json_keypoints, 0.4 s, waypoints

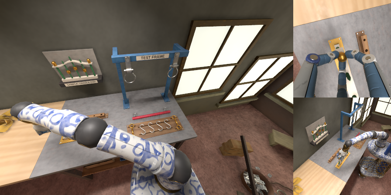R 415 630 166, 25 24 -94, 70 -71 0, 15, tips 0 -16 145, 14 8 146, -13 8 146. Base. Camera 1 158 728, 68 -18 -71, -24 -97 1
{"arm": {"points": [385.2, 601.6, 278.8, 403.0, 642.9, 166.1, 427.6, 617.8, 166.3], "thumb": [0.0, -16.0, 144.7], "index": [13.8, 8.1, 145.6], "middle": [-12.5, 7.6, 145.9]}, "base": [0.0, 0.0, 0.000]}

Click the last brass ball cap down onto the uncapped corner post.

{"arm": {"points": [386.0, 601.8, 266.7, 399.5, 646.1, 153.6, 431.9, 613.1, 154.0], "thumb": [0.0, 12.1, 126.1], "index": [-21.8, -12.3, 114.2], "middle": [22.7, -13.8, 114.3]}, "base": [-0.1, -0.1, 0.000]}
